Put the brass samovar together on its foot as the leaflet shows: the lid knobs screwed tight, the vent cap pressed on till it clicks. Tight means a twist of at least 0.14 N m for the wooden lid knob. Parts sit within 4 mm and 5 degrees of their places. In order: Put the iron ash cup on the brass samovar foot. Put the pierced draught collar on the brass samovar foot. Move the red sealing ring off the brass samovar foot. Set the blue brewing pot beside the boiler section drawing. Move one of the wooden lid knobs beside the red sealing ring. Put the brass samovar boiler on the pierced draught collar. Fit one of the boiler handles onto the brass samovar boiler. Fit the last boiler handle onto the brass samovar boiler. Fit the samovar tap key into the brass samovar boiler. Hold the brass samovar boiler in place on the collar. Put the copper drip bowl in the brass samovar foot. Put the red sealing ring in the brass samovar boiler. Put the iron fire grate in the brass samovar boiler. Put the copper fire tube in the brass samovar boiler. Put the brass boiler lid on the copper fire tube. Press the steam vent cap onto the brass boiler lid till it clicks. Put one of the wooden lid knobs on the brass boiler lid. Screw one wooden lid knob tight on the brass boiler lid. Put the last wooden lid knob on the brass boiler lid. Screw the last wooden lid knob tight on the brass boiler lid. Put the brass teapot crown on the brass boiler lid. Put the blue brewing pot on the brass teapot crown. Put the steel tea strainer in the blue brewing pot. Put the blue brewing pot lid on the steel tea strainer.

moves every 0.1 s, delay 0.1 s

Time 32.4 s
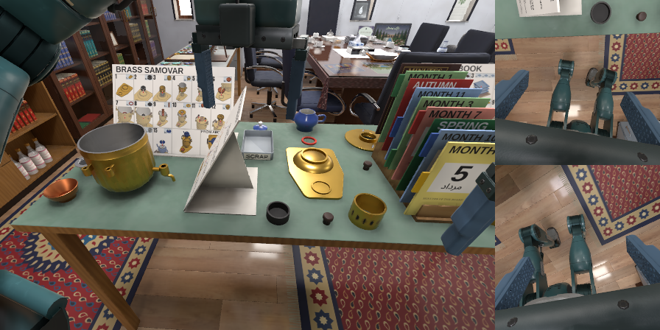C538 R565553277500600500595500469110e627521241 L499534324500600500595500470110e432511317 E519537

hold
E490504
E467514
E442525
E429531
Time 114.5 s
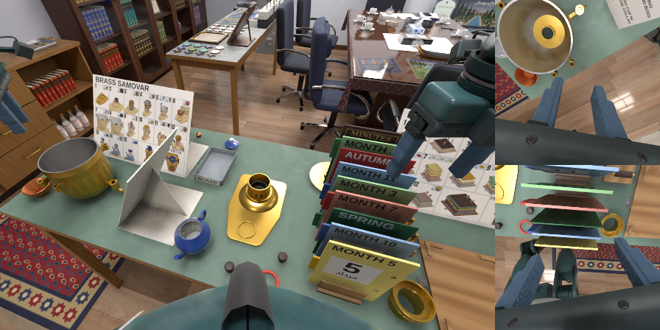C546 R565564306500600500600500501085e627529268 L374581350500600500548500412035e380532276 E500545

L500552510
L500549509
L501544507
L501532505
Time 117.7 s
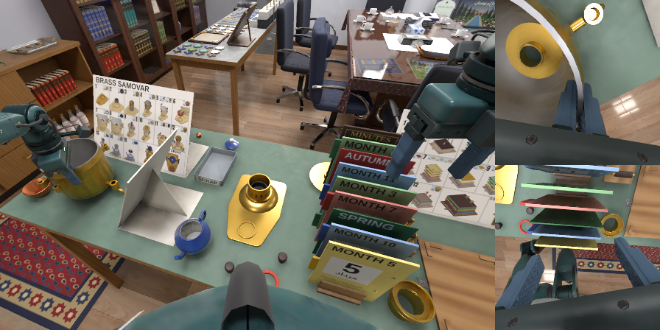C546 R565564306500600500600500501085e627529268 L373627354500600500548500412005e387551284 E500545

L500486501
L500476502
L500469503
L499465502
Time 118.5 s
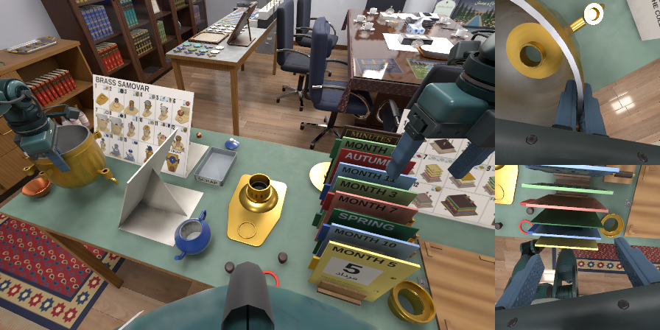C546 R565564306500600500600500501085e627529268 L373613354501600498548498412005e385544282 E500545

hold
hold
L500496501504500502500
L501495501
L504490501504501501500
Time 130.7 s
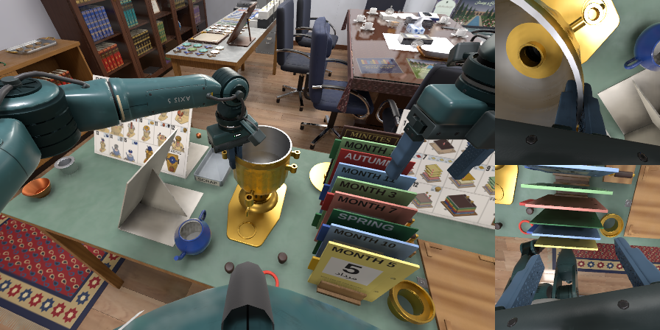C546 R565564306500600500600500501085e627529268 L490607353501600500412501452005e431542308 E500545

hold
hold
L503496500502501498500
L504496500
L504496499
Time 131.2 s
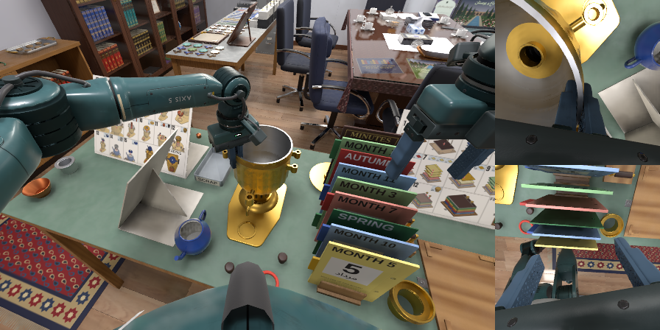C546 R565564306500600500600500501085e627529268 L491607353501600500412501453005e431541308 E500545

hold
L501497500
L501498500
L501499500
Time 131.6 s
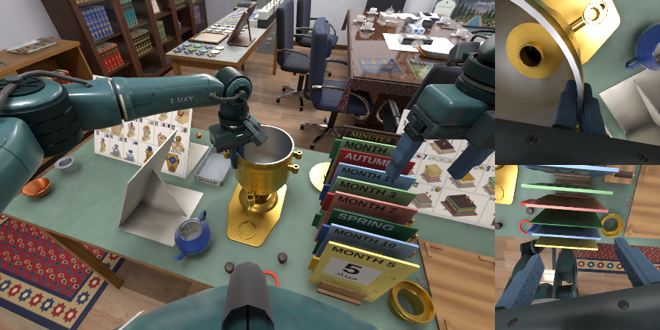C546 R565564306500600500600500501085e627529268 L492607353501600500412501453005e432541309 E500545

L501500500
L501501500
L501502500
hold
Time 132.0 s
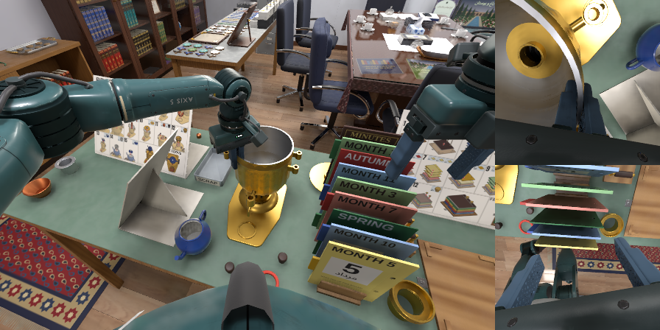C546 R565564306500600500600500501085e627529268 L492608354501600500412502453005e432542309 E500545

hold
L501499500
L501497500
L501495500
L501493500
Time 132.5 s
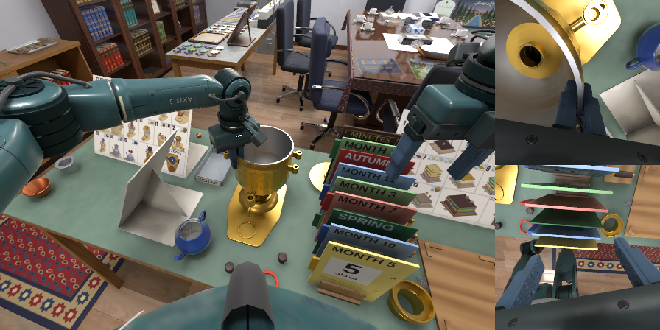C546 R565565306500600500600500501085e627529268 L491607353501600500412501453005e432542308 E500545

L501492500
hold
hold
hold
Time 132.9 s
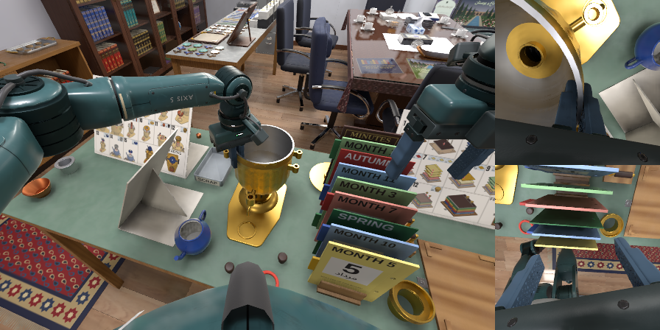C546 R565564306500600500600500501085e627529268 L492606353501600500412501453005e432541309 E500545

L498496500
L497496499
L497496499
L500496500501500497500
L501498500
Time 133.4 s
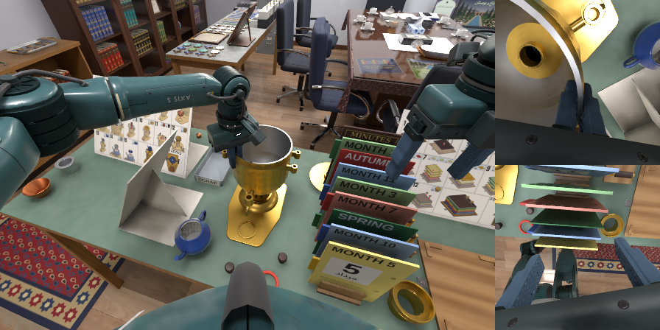C546 R565564306500600500600500501085e627529268 L490606353501600500412501453005e431541308 E500545

L502499500
L501500500
L501501500
L501501500
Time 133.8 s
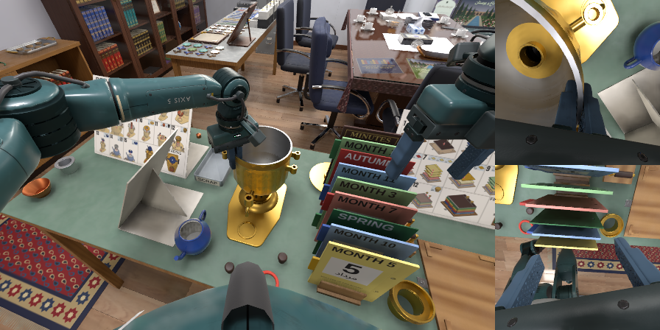C546 R565564306500600500600500501085e627529268 L490607353501600500412501453005e431542308 E500545

L501502500
L501503500
hold
hold
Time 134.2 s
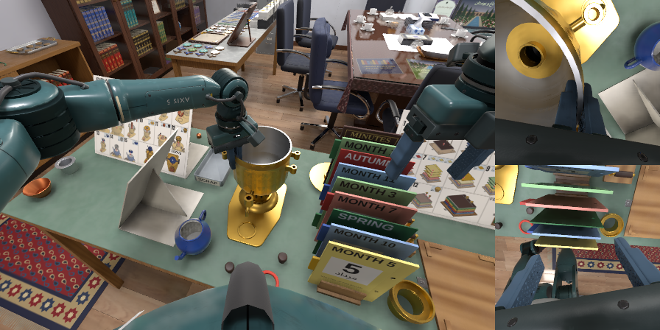C546 R565564306500600500600500501085e627529268 L490608353502600500412502453005e431542309 E500545

L502500500
L502498500
L501495500
L501494500
